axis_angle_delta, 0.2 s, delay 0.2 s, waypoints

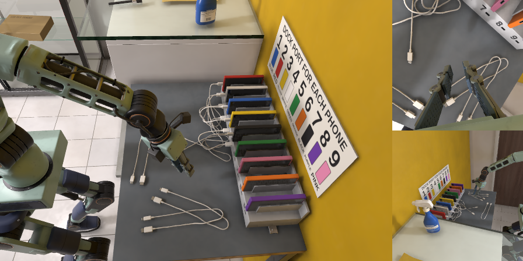R 534 -77 95, 34 -3 -94, 72 -63 28, 25. Base. Camera 503 -477 802, 9 61 -79, 99 -10 4

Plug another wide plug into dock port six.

position: -2.2 -1.6 -1.1; rotation: 0.07 0.36 -0.93 25.8
base: -0.1 0.0 0.0
